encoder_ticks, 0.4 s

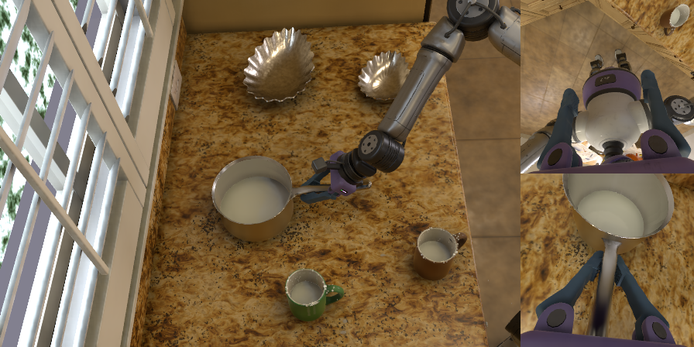R joints 26 99 -54 106 -144 44 89, 433 -668 71, 52 -49 -70, -70 -72 -1, 10. L joints 150 2 -98 78 -30 99 -104, 305 -50 472, 0 0 -100, 0 -100 0, 100. Torso joints 308. Camera 895 -136 1236, -30 -46 -83, -73 67 -11
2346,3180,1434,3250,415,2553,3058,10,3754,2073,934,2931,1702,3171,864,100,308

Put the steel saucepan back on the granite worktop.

2345,3179,1428,3256,385,2559,3079,0,3755,2076,935,2934,1703,3170,864,100,308
